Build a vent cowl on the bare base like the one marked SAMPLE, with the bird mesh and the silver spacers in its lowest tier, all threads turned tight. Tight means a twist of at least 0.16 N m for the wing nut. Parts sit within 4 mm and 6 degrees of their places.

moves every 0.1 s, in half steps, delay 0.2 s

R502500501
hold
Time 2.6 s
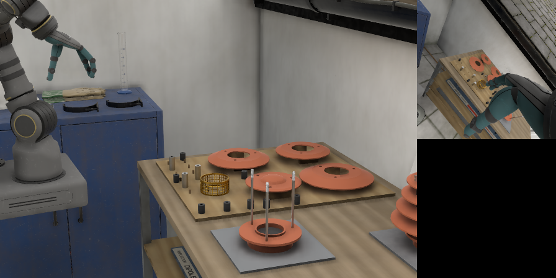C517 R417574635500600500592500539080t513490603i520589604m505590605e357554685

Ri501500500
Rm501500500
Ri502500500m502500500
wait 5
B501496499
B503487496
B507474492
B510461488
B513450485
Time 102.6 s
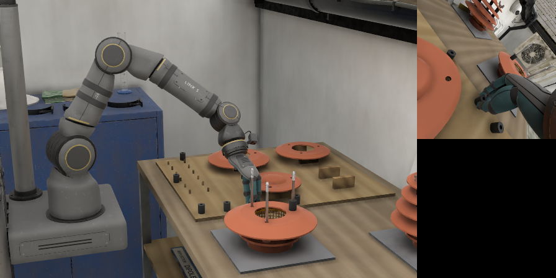C517 R525651620500600500545500411007t513531605i518555607m504548606e443565645

R501484498t498502498m499498499
R502464494t499505498
R502432480t500509497m500498499
R505406459
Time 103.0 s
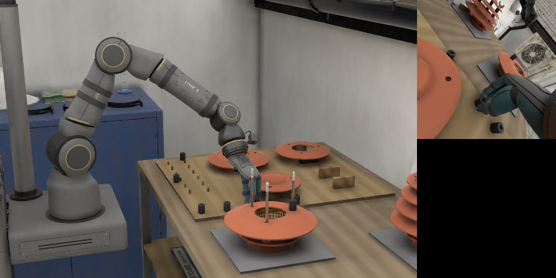C517 R525651620500600500545500411009t510528605i518552607m503548605e443564645

R506390435
R506388416
R506392403
R507396395500502500500t501504500m501500500
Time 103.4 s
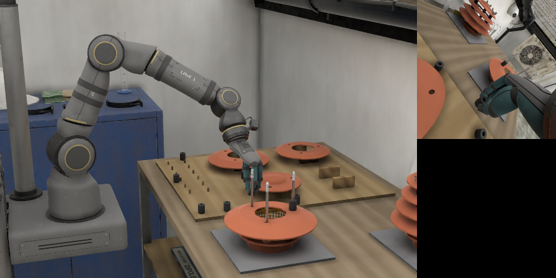C517 R525638616500600500545500411008t510529604i518552607m502548605e438562642

R509402389m501500501
R511410384t502504501
R511422375t503506500m501498501
R511432369t503509499m501497500
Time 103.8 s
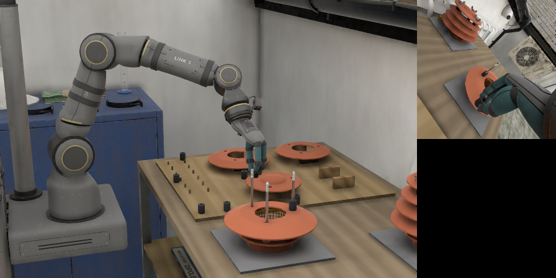C517 R526622600500600500544500410009t510529605i518552607m503549605e436561637

R511446363t503510498m501497499
R511460363
R510474373
R508488391
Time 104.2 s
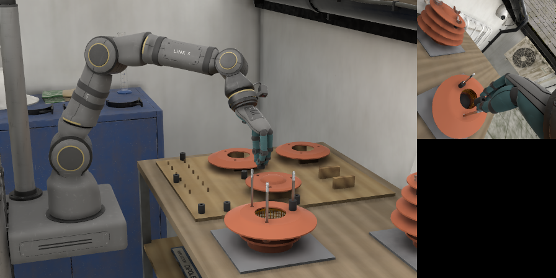C517 R528611581500600501544501410008t512530606i518553607m504548607e441563633

R506500422
R505512451
R504512476
hold
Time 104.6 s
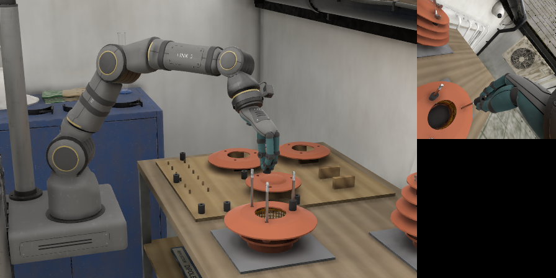C517 R529608563499600501544501410008t513530606i518554607m504548606e449567626

hold
hold
hold
hold
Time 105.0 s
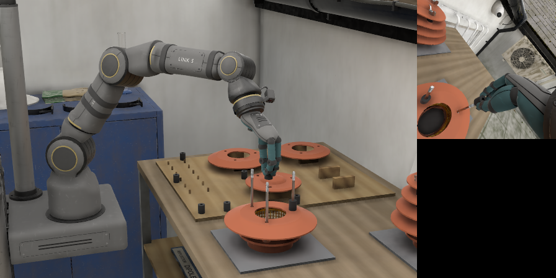C517 R529609560500600500544500410008t513530606i518554607m504548606e450568625

hold
R499502502501500498500
R497506501501500496500
R495510503504500495500
R496512501
R497514501
R500516500
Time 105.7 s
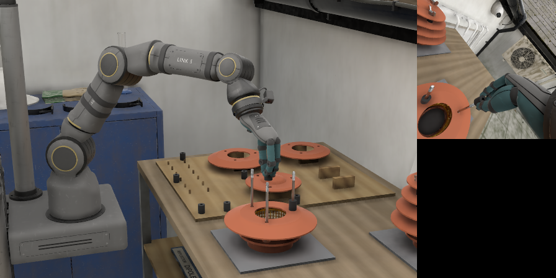C517 R529610560502600501544500410008t513530606i518554607m504548606e448567625

R500516500
R500514500
hold
hold
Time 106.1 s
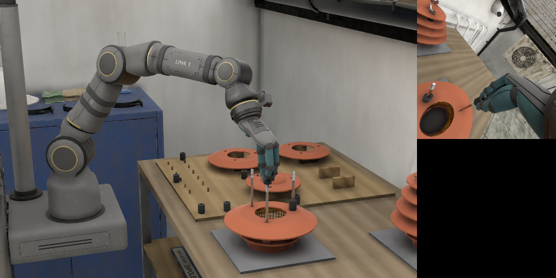C517 R529612560502600502544501410008t513530606i518554607m504548606e448567625

hold
hold
R500512500501500496500
R500528500503500490500
R498554499508500482500
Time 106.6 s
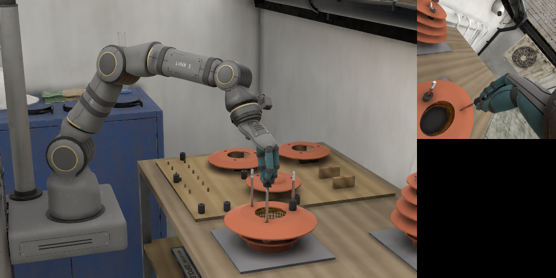C517 R529614560502600502544501410008t513530606i518554607m504548606e448567625

R496576499512500475500
R495588496514500471500
R495588496514500471500
R497570497510500476500
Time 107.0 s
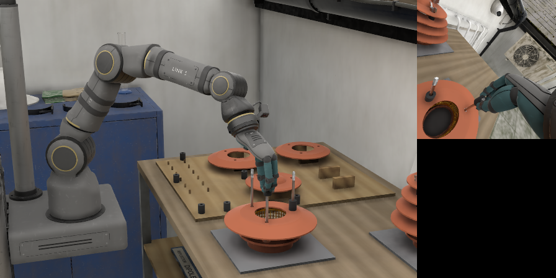C517 R529620560510599505544500410008t513530606i518553607m504548606e446566625

R498550499507500483500
R500530500t498497499m499501499
Rt497498499m498503500
R500506500m498504500
